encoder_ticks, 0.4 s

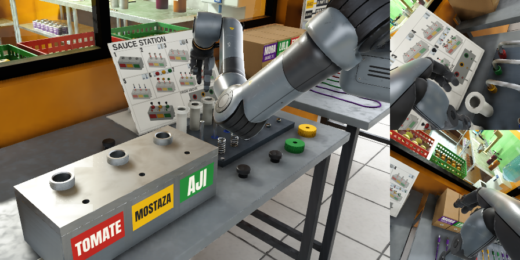R joints 12 79 31 132 74 -113 57, 432 -396 466, -1 0 -100, 90 -43 -1, 96, tips 17 -13 122, 29 106 123, 6 107 125, -18 107 121. L joints 38 13 -40 95 31 -75 10, 579 -72 150, 0 0 -100, -68 73 0, 58, tips 17 -9 124, 27 -84 125, 6 -84 125, -13 -41 67. Torso joints 691. Base. Camera -67 907 543, 51 -74 -43, -82 -58 3
2181,2948,2399,3551,2890,767,2691,96,17,-13,122,29,106,123,6,107,125,-18,107,121,2484,2193,1588,3133,2405,1191,2157,58,17,-9,124,27,-84,125,6,-84,125,-13,-41,67,691,0,0,2048

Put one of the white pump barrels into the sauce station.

2182,2949,2398,3550,2891,767,2692,96,17,-13,122,29,106,124,6,107,125,-18,107,121,2475,2193,1544,3112,2389,1237,2181,58,17,-9,124,27,-84,125,6,-84,124,-13,-41,67,690,0,0,2048
